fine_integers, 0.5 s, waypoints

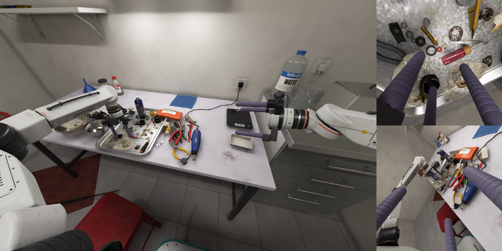R 562 -87 1027, 25 94 -25, 95 -29 -13, 116. L 569 512 775, -17 -16 -97, -18 -96 19, 72. Camera 136 19 1313, 74 17 -65, 23 -97 0
56201,-8680,102689,-16574,-11039,-11616,11600,56923,51156,77453,29384,-2912,-2351,7199

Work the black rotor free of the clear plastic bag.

56244,-8630,102662,-16573,-11045,-11619,11600,56787,51226,76755,29304,-2905,-2342,7252
